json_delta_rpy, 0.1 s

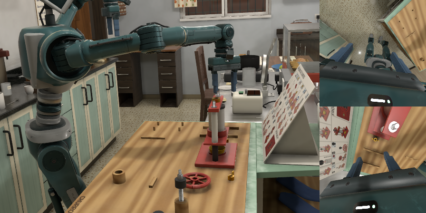R 591 -367 1097, -3 -8 -100, -100 4 3, 63. L 316 157 1295, 0 0 -100, 0 -100 0, 110. Base. Camera -119 -1615 1442, 33 91 -27, 93 -35 -6

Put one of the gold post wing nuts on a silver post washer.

{"right": {"position": {"x": -2.4, "y": -1.7, "z": -22.8}, "rotation": {"roll": -1.7, "pitch": 0.2, "yaw": -4.3}}}
